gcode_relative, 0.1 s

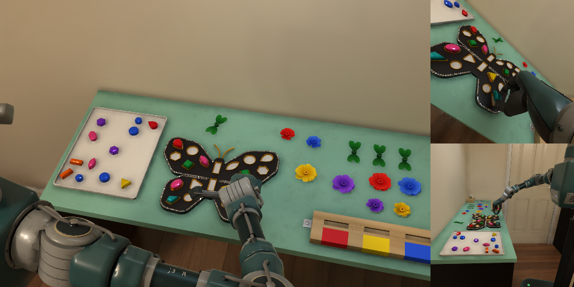R 477 -296 831, 3 1 -100, 95 31 3, 4, tips 15 33 124, 16 61 126, 7 44 66, -10 42 59, -21 41 54. Base. Camera -218 -618 1967, 57 31 -76, 44 -90 -4

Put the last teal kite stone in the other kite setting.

G91 G1 X-0.2 Y-2.3 Z-3.8 A0.0 B0.0 C0.0 S0.0
